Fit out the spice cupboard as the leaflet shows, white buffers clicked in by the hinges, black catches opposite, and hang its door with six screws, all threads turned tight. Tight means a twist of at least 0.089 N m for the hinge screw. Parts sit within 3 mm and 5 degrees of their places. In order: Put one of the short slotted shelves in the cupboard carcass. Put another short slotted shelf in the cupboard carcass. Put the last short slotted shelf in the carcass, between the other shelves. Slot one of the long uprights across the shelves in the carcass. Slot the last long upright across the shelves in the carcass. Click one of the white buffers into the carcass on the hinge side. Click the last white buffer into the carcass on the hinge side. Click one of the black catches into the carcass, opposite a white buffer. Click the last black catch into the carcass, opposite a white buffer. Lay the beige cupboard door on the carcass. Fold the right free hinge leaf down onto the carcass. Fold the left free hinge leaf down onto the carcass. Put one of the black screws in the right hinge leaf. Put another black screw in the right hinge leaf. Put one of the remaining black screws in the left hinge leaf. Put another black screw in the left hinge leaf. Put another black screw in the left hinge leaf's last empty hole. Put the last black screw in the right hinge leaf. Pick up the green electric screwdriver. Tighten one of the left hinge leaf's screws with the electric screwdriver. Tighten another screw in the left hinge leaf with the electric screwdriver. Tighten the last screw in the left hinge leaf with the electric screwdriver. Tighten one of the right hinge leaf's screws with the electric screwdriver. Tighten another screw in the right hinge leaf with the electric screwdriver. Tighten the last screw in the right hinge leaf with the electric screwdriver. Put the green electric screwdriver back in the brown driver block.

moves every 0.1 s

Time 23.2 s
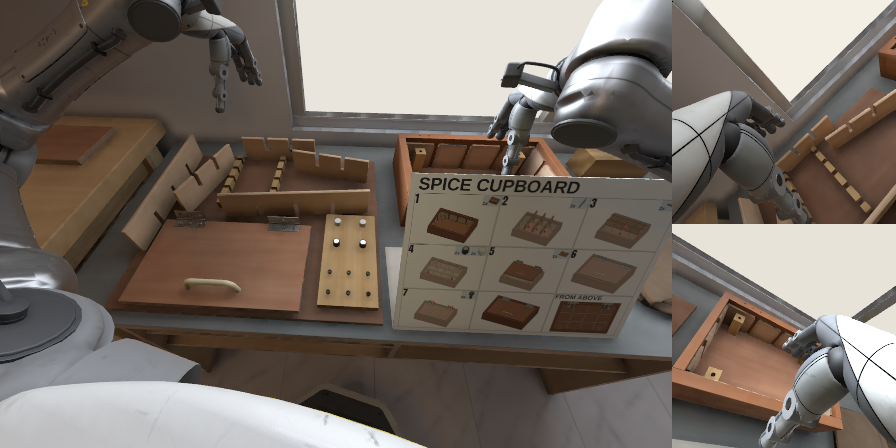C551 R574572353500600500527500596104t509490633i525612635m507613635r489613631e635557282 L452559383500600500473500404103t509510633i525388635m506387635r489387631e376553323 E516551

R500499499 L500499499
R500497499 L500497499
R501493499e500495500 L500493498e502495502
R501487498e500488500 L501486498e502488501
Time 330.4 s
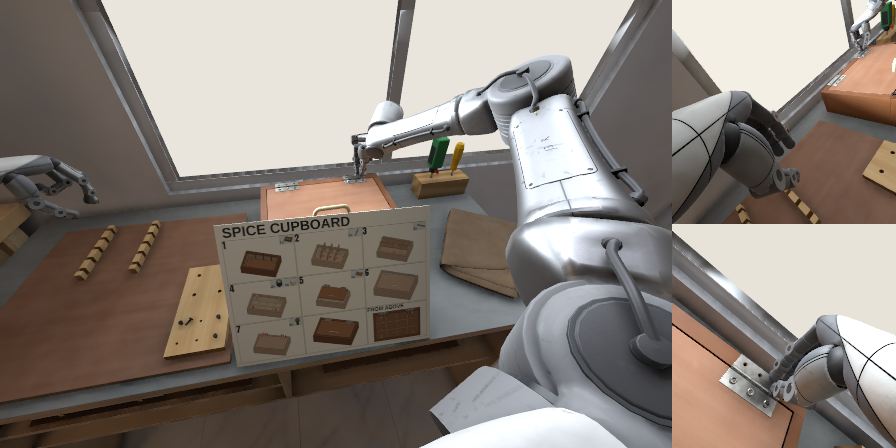C541 R520613450500600500471500596000t517542635i526556636m507558636r489544568e575531356 L368581358525596515472522407024t515470634i526430635m506430636r489456571e361575249 E470541

R500496499
hold
hold
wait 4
R500500498
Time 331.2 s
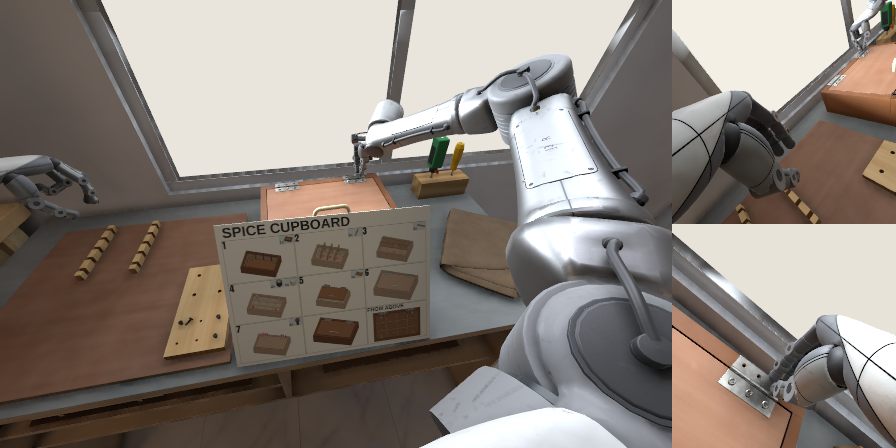C541 R520613451500600500471500596000t517542635i526556636m507558636r489544568e575530356 L368581358525596515472522407024t515470634i526430635m506430636r489456571e361575249 E470541

hold
hold
hold
R499499499
R499500499
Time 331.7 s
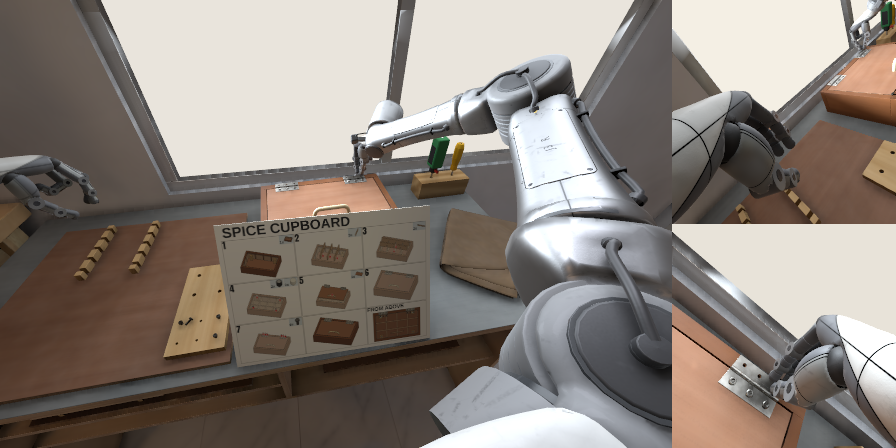C541 R520613451500600500471500596000t517542635i526556636m507558636r489544568e574531356 L368581358525596515472522407024t515470634i526430635m506430636r489456571e361575249 E470541

R499501498
R500501498
R500501498
R500501499
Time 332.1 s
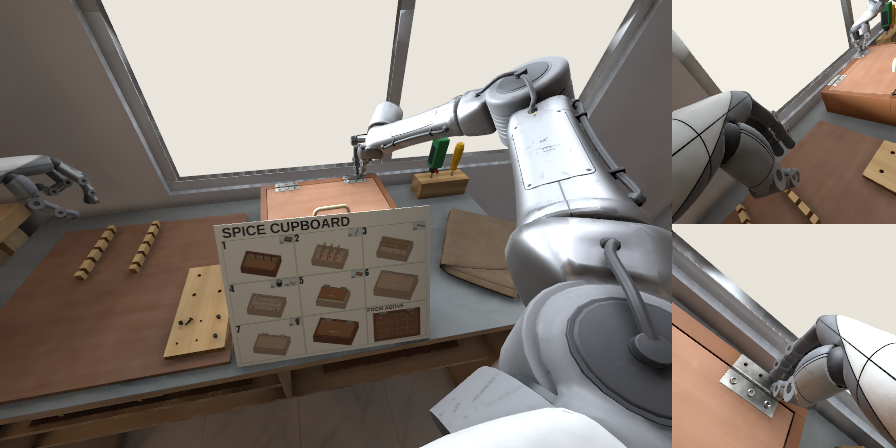C541 R520614451500600500471500596000t517542635i526556636m507558636r489544568e574531356 L368581358525596515472522407024t515470634i526430635m506430636r489456571e361575249 E470541

hold
R500500498
hold
hold
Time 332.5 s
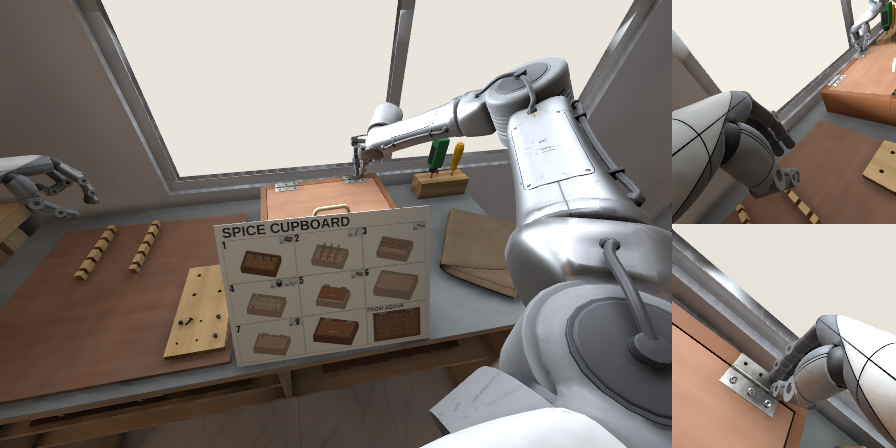C541 R520615451500600500471500596000t517542635i526556635m507558636r489544568e574531356 L368581358525596515472522407024t515470634i526430635m506430636r489456571e361575249 E470541

hold
hold
hold
R500500498
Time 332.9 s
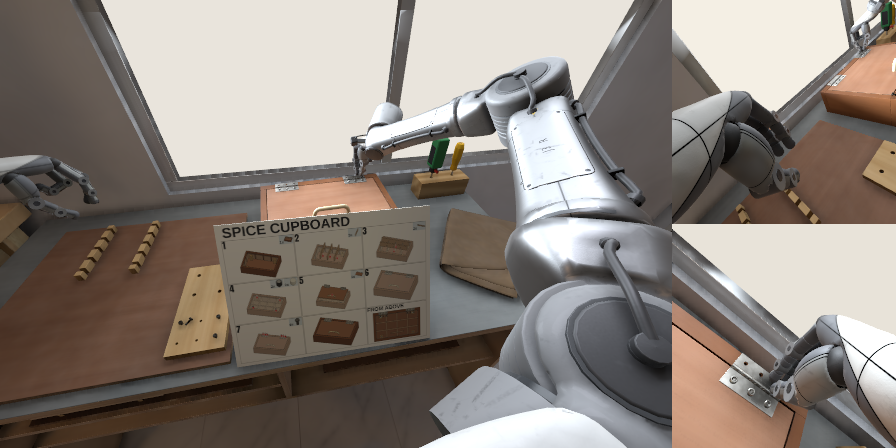C541 R520615451500600500471500596000t517542635i526556635m507558636r489544568e574531356 L368581358525596515472522407024t515470634i526430635m506430636r489456571e361575249 E470541

hold
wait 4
R500498498
R500496499
R500494499
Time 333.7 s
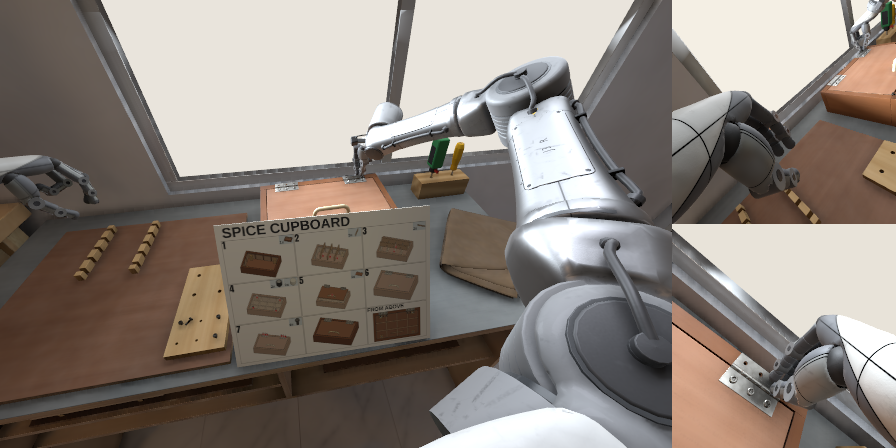C541 R520614451500600500471500596000t517542635i526556635m507558636r489544568e574531356 L368581358525596515472522407024t515470634i526430635m506430636r489456571e361575249 E470541

R499492498
R500491498
R500492498i499498500r500501499
hold
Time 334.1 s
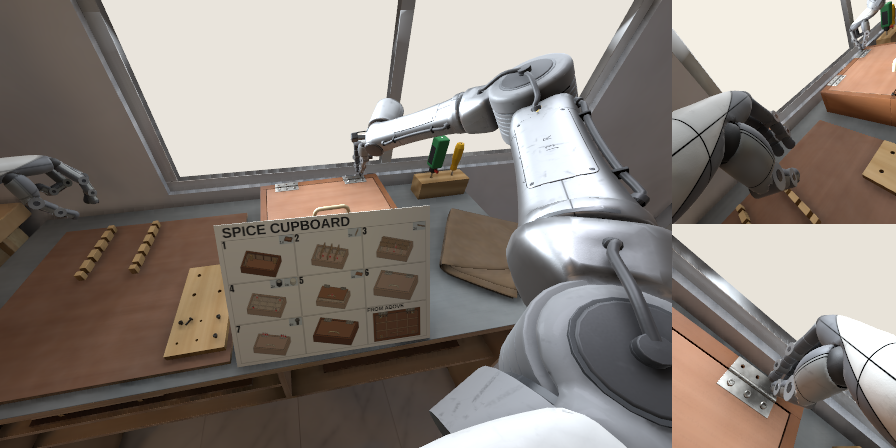C541 R520612451500600500471500596000t517544634i526555636m507556635r489544568e575530356 L368581358525596515472522407024t515470634i526430635m506430636r489456571e361575249 E470541

Rm500499500r500500499
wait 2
R500492498i500500499
R498485498t499498500i500504500m500504500r500500502
R493479494t499494500i500509500m500508500r500500504
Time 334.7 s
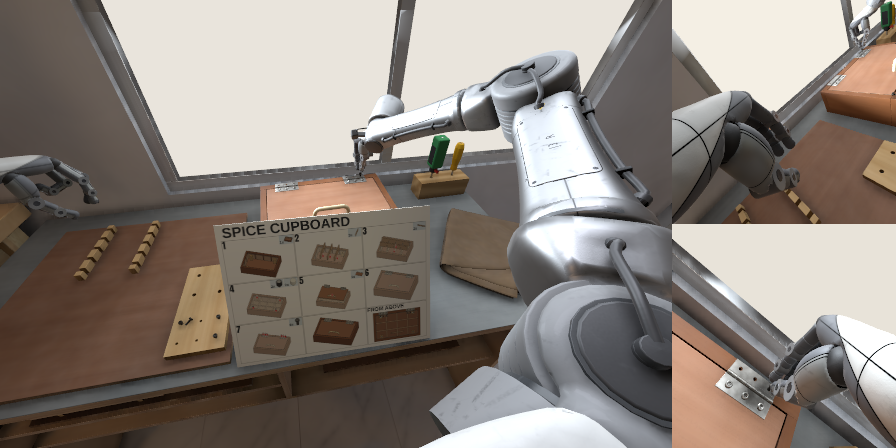C541 R520609451500600500471500596000t517543634i526556635m507556635r489544567e575529355 L368581358525596515472522407024t515470634i526430635m506430636r489456571e361575249 E470541

R486480488t499493500i500509500m500509500e494487499
R476484480500501499500t499494500e492488500
R467489474500502499500i500503500e490491501
R462494470e488495503
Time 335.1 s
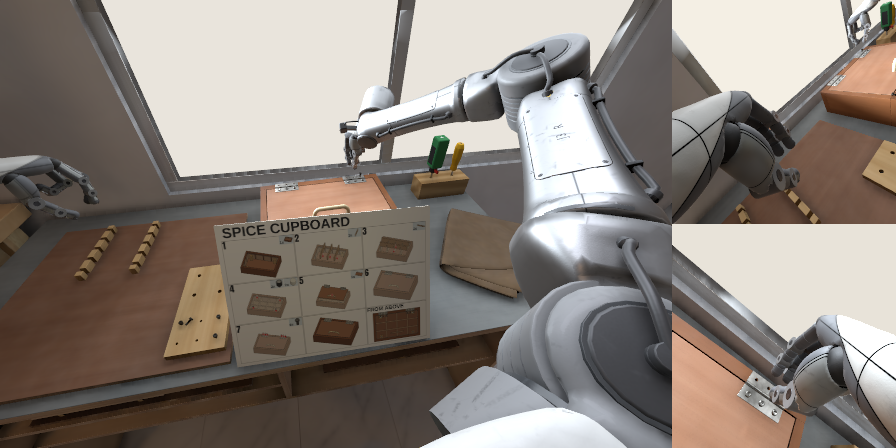C541 R511603444501600500472500596012t516536634i526565635m507565635r489544571e574524355 L368581358525596515472522407024t515470634i526430635m506430636r489456571e361575249 E470541

R459496469500502500500e485496504
R458498467500502500500e482497505
R456497466500502500500e479497505
R455497465499502499500e474497506
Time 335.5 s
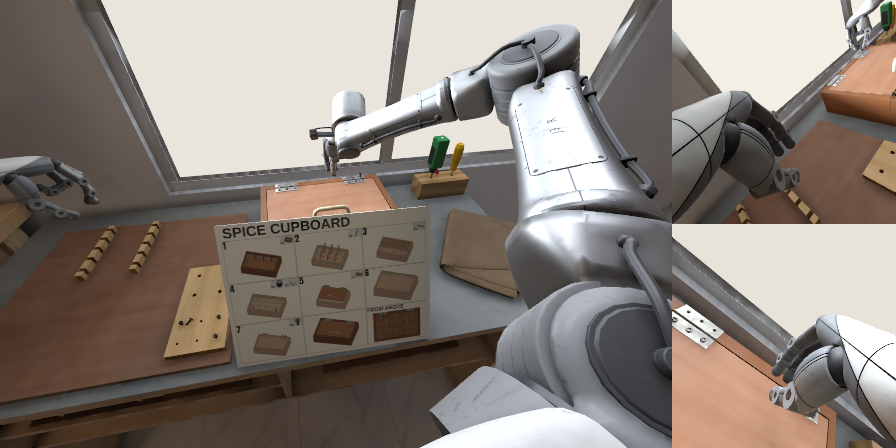C541 R494602431501600501475500597013t516536634i526565635m507565635r489544571e569522356 L368581358525596515472522407024t515470634i526430635m506430636r489456571e361575249 E470541

R455497465499502499500e471497506
R454497465500502500500e469497505
R454496465500502500500e467498505
R455497465500502500500e464498504
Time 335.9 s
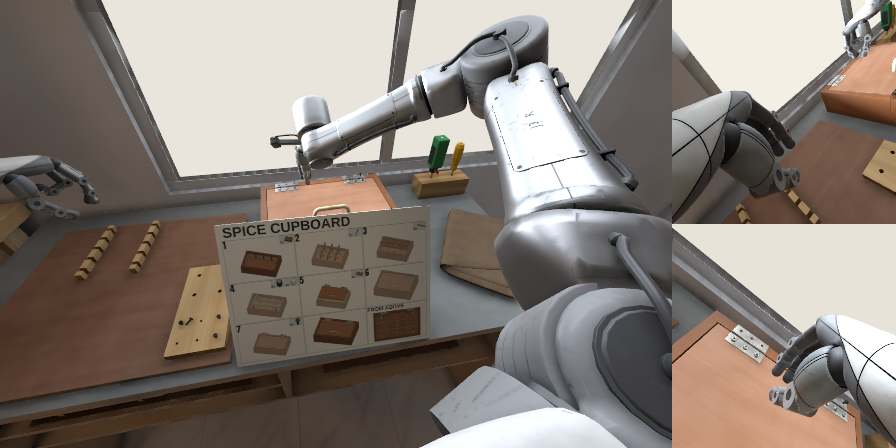C541 R475601417502600501478500598013t516536634i526565635m507565635r489544571e558520357 L368581358525596515472522407024t515470634i526430635m506430636r489456571e361575249 E470541

R455497465500502500500e461497503
R455498466500502499500
R455497465499502499500
R456497465499502500500
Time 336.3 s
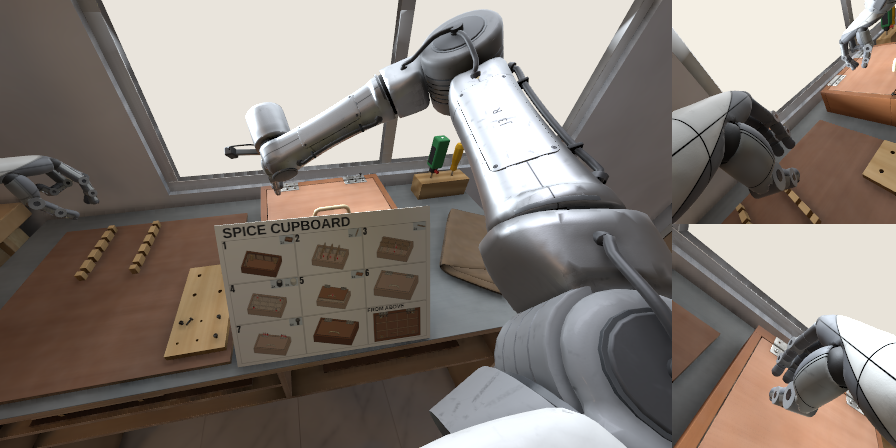C541 R456600403503600500481500598013t516536634i526565635m507565635r489544571e543519358 L368581358525596515472522407024t515470634i526430635m506430636r489456571e361575249 E470541

R457497465500502500500e455499496
R458499463500502499500e453499494
R459501460500503499500e454500492
R463503458500503500500e456502491
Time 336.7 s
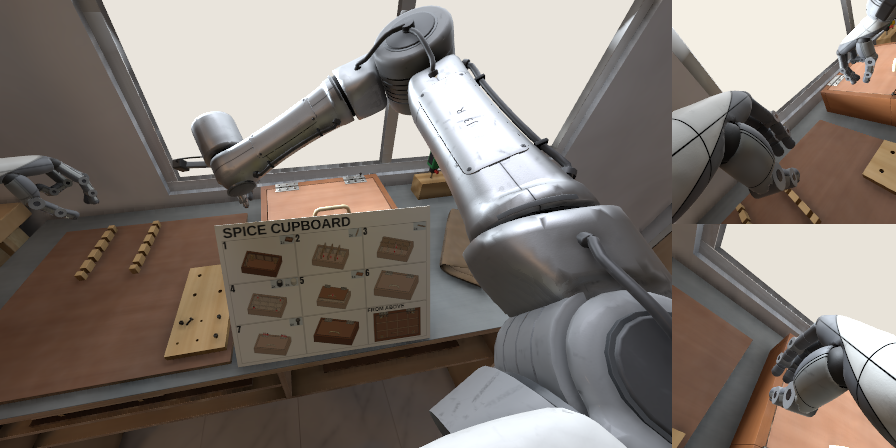C541 R438600388504600500485501599013t516536634i526565635m507565635r489544571e526518356 L368581358525596515472522407024t515470634i526430635m506430636r489456571e361575249 E470541

R467506455500503500500
R473510453500504499500
R477513451500504499500
R483516450500504499500e465508488
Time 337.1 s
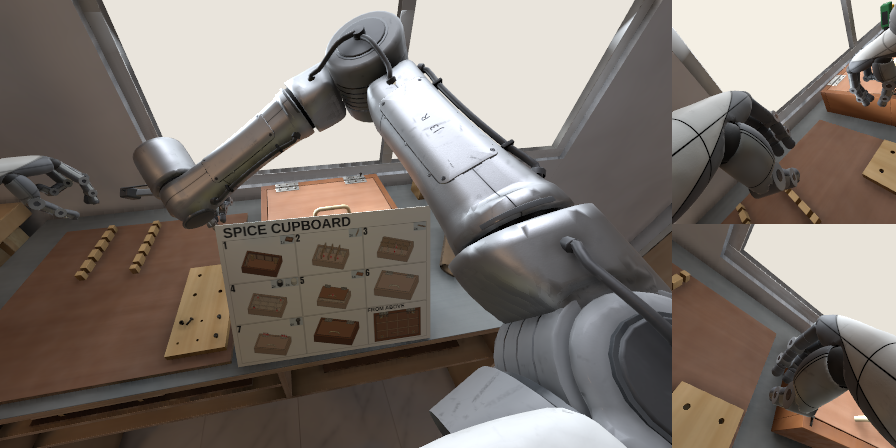C541 R426604369504600500490500600013t516536634i526565635m507565635r489544571e510519351 L368581358525596515472522407024t515470634i526430635m506430636r489456571e362575249 E470541

R488518448500505499500e467508487
R495519449500505499500e471509488
R500521450500505499500e473513489
R504522452500504499500e476513490
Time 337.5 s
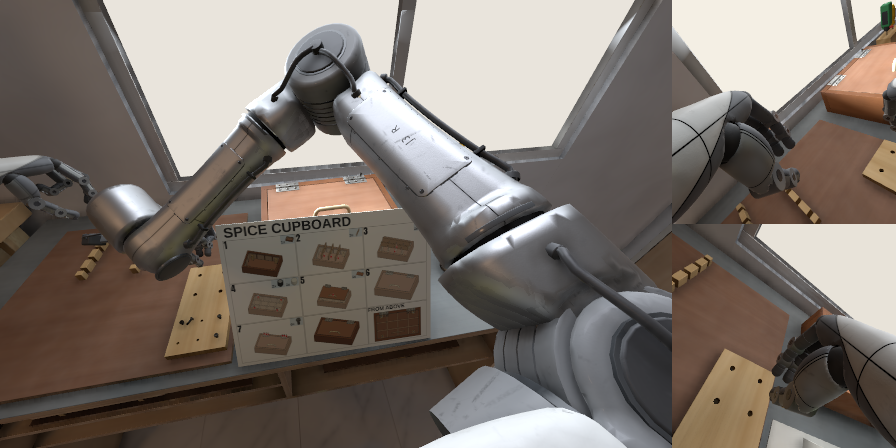C541 R423613348506600500498500600013t516536634i526565635m507565635r489544571e498522346 L368581358525596515472522407024t515470634i526430635m506430636r489456571e362575250 E470541

R506523455500504499500e478513490
R508522460500504499500
R510522466499504499500
R513520475
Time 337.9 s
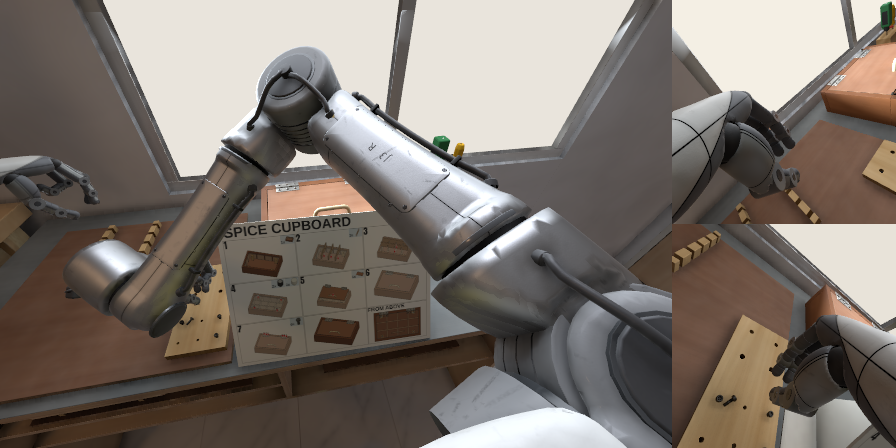C541 R426622332507600500503500600013t516536634i526565635m507565635r489544571e490528343 L368581358525596515472522407024t515470634i526430635m506430636r489456571e362575250 E470541

R516519484500502500500
R517516494500501500500
R516513500
R511507502
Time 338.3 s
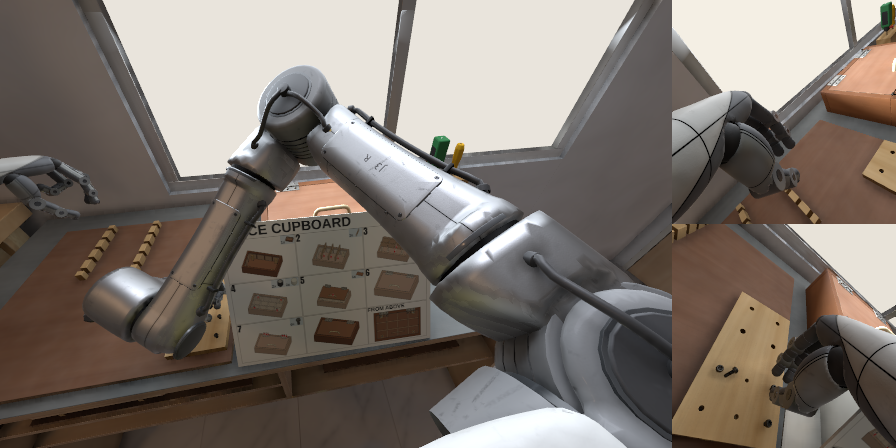C541 R432629328507600500505500600013t516536634i526565635m507565635r489544571e490532344 L368581358525596515472522407024t515470634i526430635m506430636r489456571e362575250 E470541

hold
hold
hold
hold
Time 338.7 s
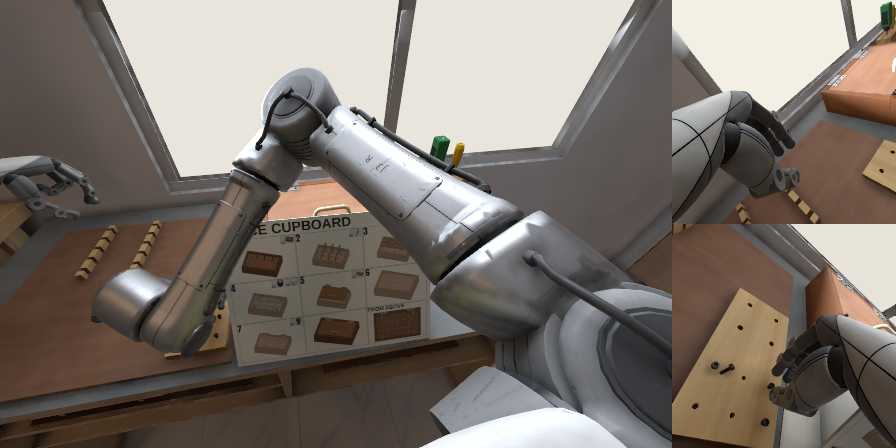C541 R433630328507600500505500600013t516536634i526565635m507565635r489544571e491533344 L368581358525596515472522407024t515470634i526430635m506430636r489456571e362575250 E470541

hold
R502500501
hold
R502499500
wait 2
R502506499
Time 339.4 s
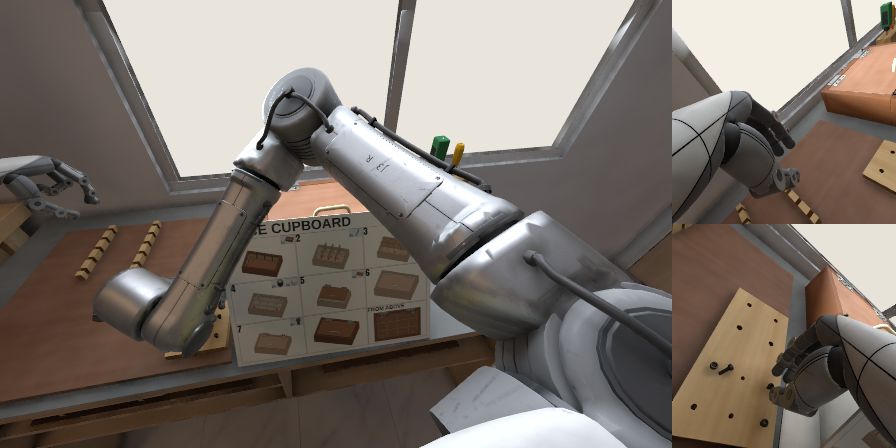C541 R433630328507600500505500600013t516536634i526565635m507565635r489544571e491533344 L368581358525596515472522407024t515470634i526430635m506430636r489456571e362575250 E470541

R502512500e497507499
R501513500
R501508500
R501504499
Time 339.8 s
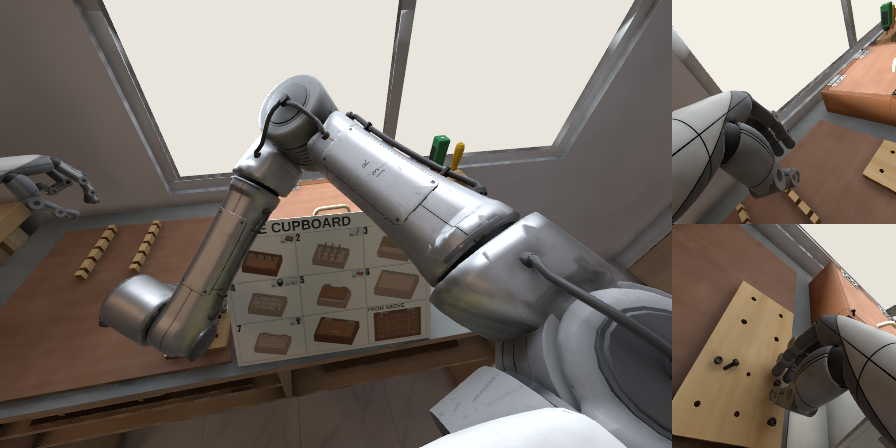C541 R433634328507600500505500600013t516536634i526565635m507565635r489544571e490535344 L368581358525596515472522407024t515470634i526430635m506430636r489456571e362575250 E470541

hold
hold
hold
Rt500503500i500497500m500497500
R502499500t501505500i500495500m500496500
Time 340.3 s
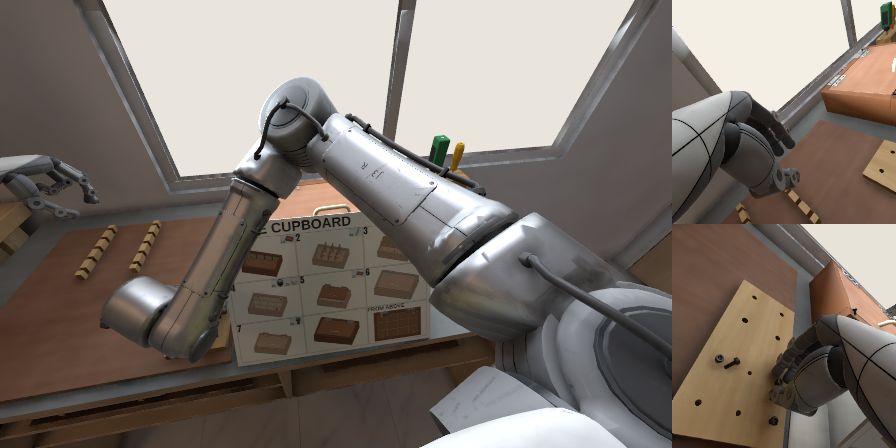C541 R433635328507600500505500600010t516537634i526564635m507564635r489544571e489535344 L368581358525596515472522407024t515470634i526430635m506430636r489456571e362575250 E470541

Ri500495500m500496500
Rt501504500i500495500m500495500
Rt501504500i500495500m500495500
Ri500495500m500495500
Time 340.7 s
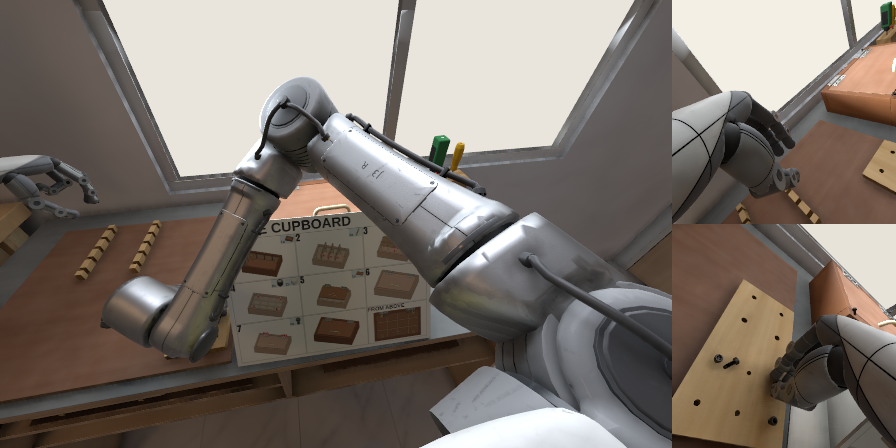C541 R433635328507600500505500600001t517541635i526558636m507559636r489544571e490535344 L368581358525596515472522407024t515470634i526430635m506430636r489456571e362575250 E470541

Rt500502499i499499499m500499499
Rr500500498
hold
Rt500504499i500499500r500500497
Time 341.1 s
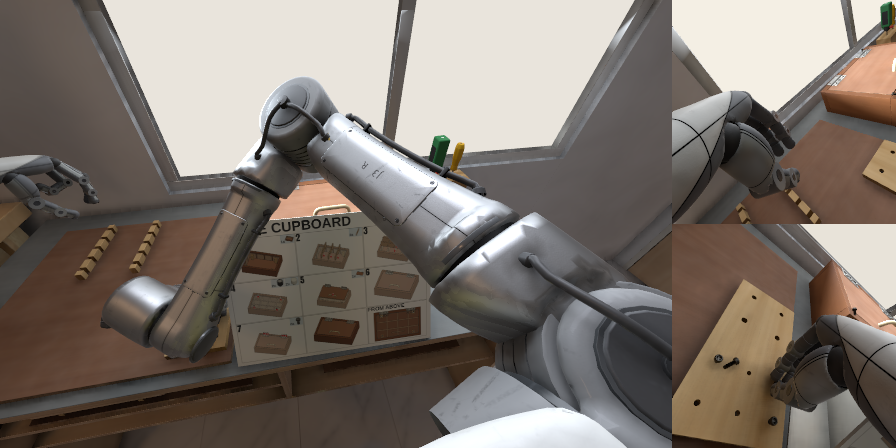C541 R433635328507600500505500600001t517541634i525558635m507559635r489544569e490535344 L368581358525596515472522407024t515470634i526430635m506430636r489456571e362575250 E470541

hold
hold
hold
hold
R501498500
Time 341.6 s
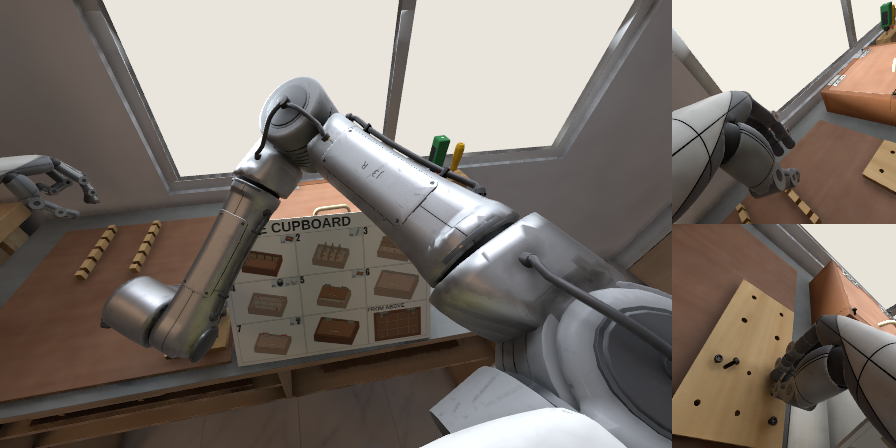C541 R433635328507600500505500600000t517542634i526558636m507559635r489544568e490535344 L368581358525596515472522407024t515470634i526430635m506430636r489456571e362575250 E470541

R501496500
R501493499
R501491499
R501489500
